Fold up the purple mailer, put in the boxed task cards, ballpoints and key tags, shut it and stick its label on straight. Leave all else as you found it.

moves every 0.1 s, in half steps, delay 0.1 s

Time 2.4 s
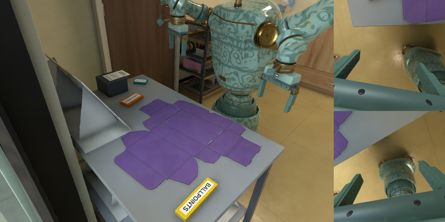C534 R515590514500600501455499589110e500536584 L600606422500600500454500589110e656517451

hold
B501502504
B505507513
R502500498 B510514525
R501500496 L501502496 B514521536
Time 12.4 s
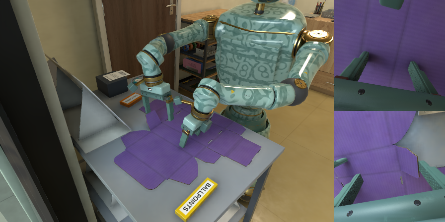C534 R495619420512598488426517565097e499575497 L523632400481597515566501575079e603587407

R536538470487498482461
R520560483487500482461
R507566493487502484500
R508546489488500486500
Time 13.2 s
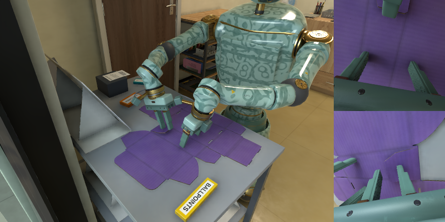C534 R503630414528593475430538561030e500584498 L523632400481597516566501575079e604587407

hold
R498502498
R495504497
hold
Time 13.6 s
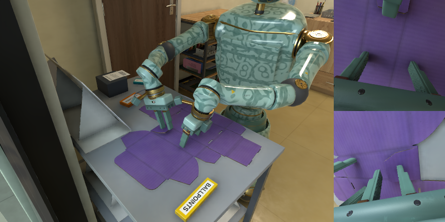C534 R502630414528593475430538561030e500584498 L523632400481597516566501575079e604587407

hold
hold
R482464513510500511510
R468428529520498523515
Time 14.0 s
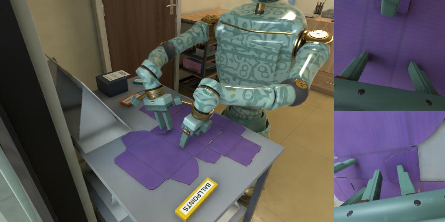C534 R502629414527593476430536562030e500584498 L523632400481597516566500575079e604587407

R476432540521490527500
R491454546519478527511
R508476547512464522500
R524494547505454515512
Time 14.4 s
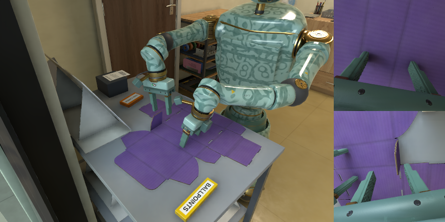C534 R499616425508599492415511552056e496573500 L523632400481597516566501575079e604587407

R530504548502450514500
R532504550502448514511
R535504551502448512500
R536506549502448512511
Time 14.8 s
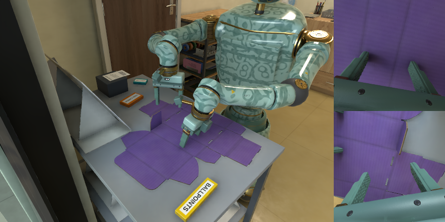C534 R505616434500600493402502521079e492575506 L523632400481597516566500575079e604587407

R539510542502448512500
R544512535502448510505
R552516524503448506500
R561522513507448503506
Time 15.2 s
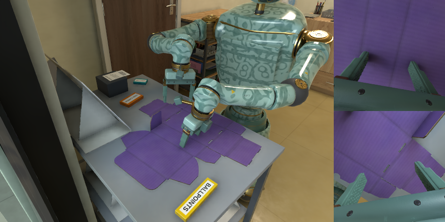C534 R516618444495600493403493476095e490578512 L523632400481597516566501575079e604587407

R566524506506446501500
R567526501506448499505
R565526500506448499500
R561530498506450499500
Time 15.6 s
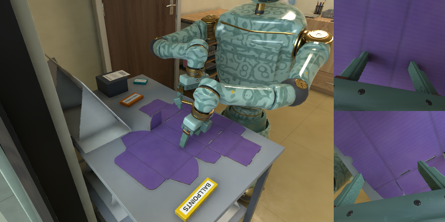C534 R531624444496600495421494439106e494583506 L523632400481597516566501575079e604587407

R546538497504464499500
R530546499502480500500e523546490
R514544500500490500500
R504536499
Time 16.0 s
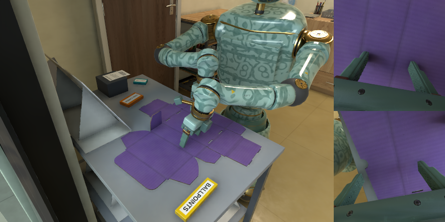C534 R539632444497600497434496425106e498589503 L523632400481597516566501575079e604587407

R500520498
R498510498
hold
hold
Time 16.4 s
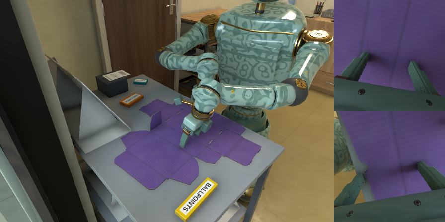C534 R539634444498600498435497424106e499592503 L523632400481597516566501575079e603587407

R488506486 L501522504
R478504475 L501524506
R480502479
R488502486
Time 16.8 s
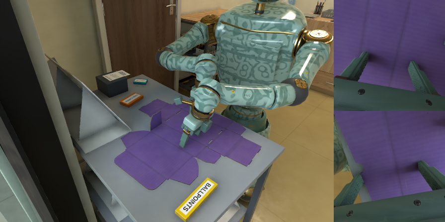C534 R538634443499600498435498424108e499592503 L524632400481597515566501575078e603587407

R488498488 L501526506
R488492488
R488480486493502505500
R485472484491502508500
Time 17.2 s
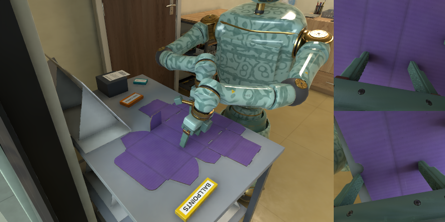C534 R537633442498600498436497424109e499591502 L523632400481597515566501575078e604587407

R485468482 L501526506502502500503
R488472486493504505500
R502486502
R515504516498504500500e497506507
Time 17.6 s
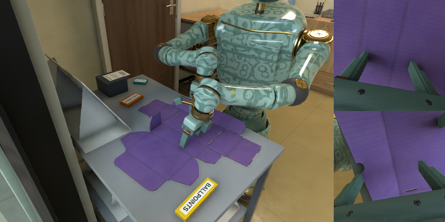C534 R537628442495600495435493424106e498587502 L523632400481597516566501575078e604587407

R515526516502502498500 L503526506500500498500
R503540504504500497500
R490530487
R482508479
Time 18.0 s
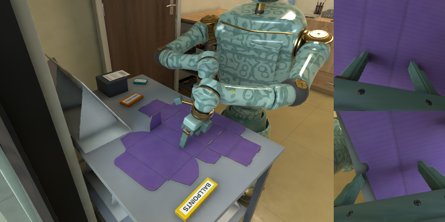C534 R538634444497600497435495424106e499591503 L523632400481597515566501575078e604587407

R485494484498500500500
R488488488492502503500
R486478486491502508500
R483470484491502509500
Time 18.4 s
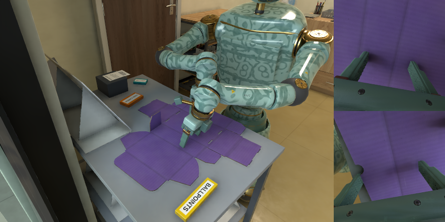C534 R537632442497600496435494424109e499592503 L523632400481597515566501575079e604587407

R483464480489502508500 L501526506
R480462477487502510500
R476464474487502510500e499486494
R473468470487502510500
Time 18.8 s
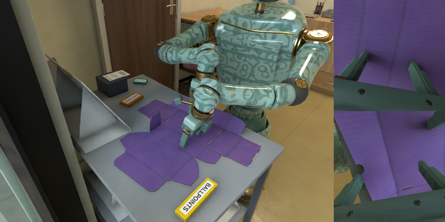C534 R535623439491599490436487424108e498585501 L524632400481597515566501575080e604587407

R471474468487504510500
R473480470487504510467
R478492477487502510500
R479504481487500510460
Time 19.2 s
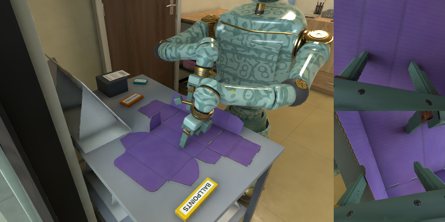C534 R531618434486598484436479426078e498583500 L524632400481597515566501575080e604587407

R481518483486500512465
R481530483484502515477
R483544482484502515500
R483548482484500515500e512558514
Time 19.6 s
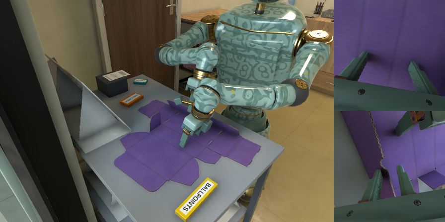C534 R527623430477594474438465429029e499588501 L524632400481597515566501575080e604587407

R488534490489500510500
hold
hold
hold
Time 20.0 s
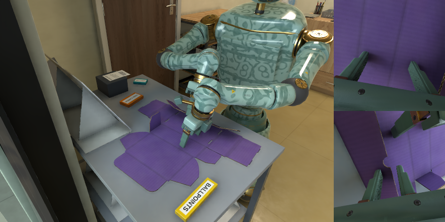C534 R526625429472590467441457432029e500594503 L524632400481597515566501575080e604587407

hold
hold
hold
hold
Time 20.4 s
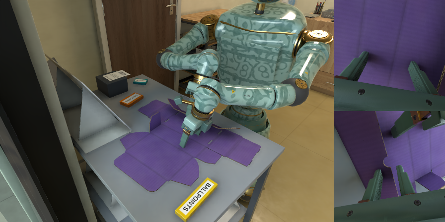C534 R526626429472590467441457432029e500595503 L524632400481597515566501575080e604587407

hold
hold
hold
hold
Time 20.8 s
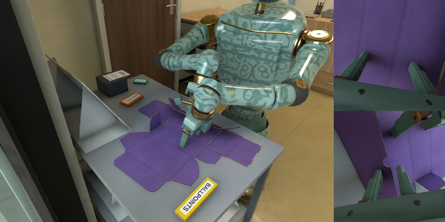C534 R526626429472590467441457432029e500595503 L524632400481597515566501575080e604587407

hold
hold
hold
hold
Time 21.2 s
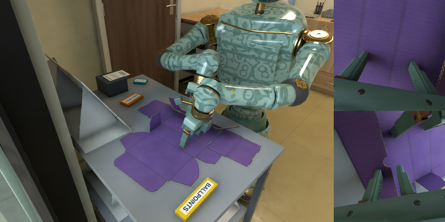C534 R526626429472590467441457432029e500595503 L524632400481597515566501575080e604587407

hold
hold
hold
hold
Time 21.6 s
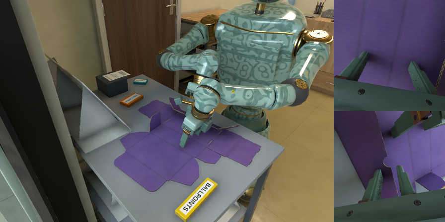C534 R526626428472590467441457432029e500595503 L524632400481597515566501575080e604587407

hold
hold
hold
hold
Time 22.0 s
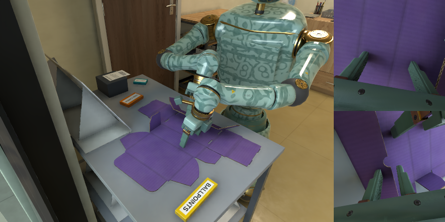C534 R526626428472590467441457432029e500595503 L524632400481597515566501575080e604587407

hold
hold
hold
L510488484502498500497
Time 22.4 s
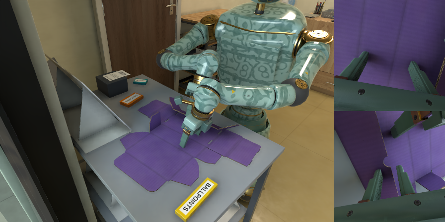C534 R526626428472590467441457432029e500595503 L524632400481597515566501575080e604587407

L520454460502496500491
R498512502 L535440440500494500500
R501510504 L543458438500490498505
L530480457501472496500
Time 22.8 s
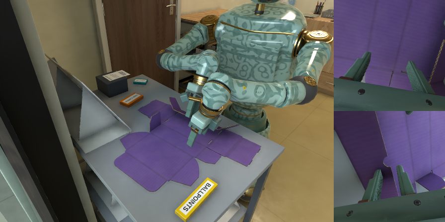C534 R526626428472590467441457432029e500595503 L530623391481597515563500578072e607583403

L513494480503456491505
L507500491502448489500
L505504493502446489505
L505504493502448489500
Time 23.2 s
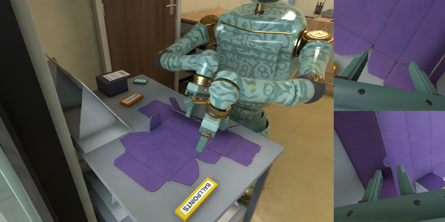C534 R526626428472590467441457432029e500595503 L533622386483598511533496594086e611580401

L503504495503448491505
L503504495503446491500
L503506495502446489505
L503508495502448489500
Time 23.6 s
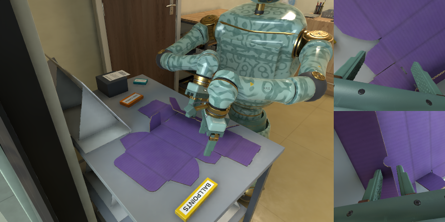C534 R526626428472590467441457432029e500595503 L534622385486599506492493599096e611578400

L503506495503448491505
L502506498503448491500e490484504
L502508498502448489505
L502508498502446489500
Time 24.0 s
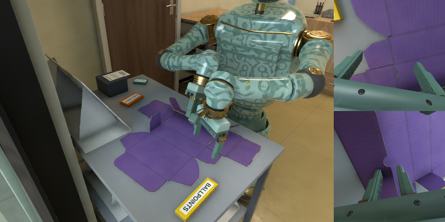C534 R526626428472590467441457432029e500595503 L534624384491600503453493588106e609575401

L504510497503448491500
L503522495503462493500
L503534495501476496500
L502540498500488498500
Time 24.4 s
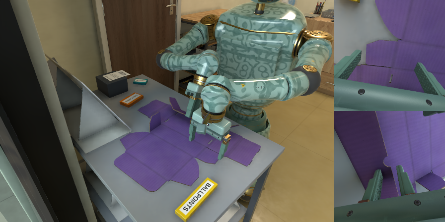C534 R526626428472590467441457432029e500595503 L535629383496600503425496565106e606575403

L502536500500496500500
L500520500
hold
hold
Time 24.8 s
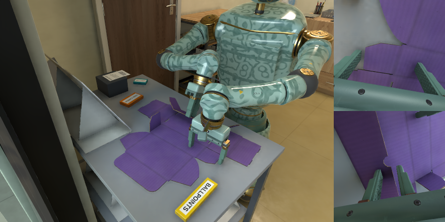C534 R526626429472590467441457432029e500595503 L535632383497600502423496564106e606577403

hold
R498514500 L492504511
R496518499 L483498519
R496520499 L485498519
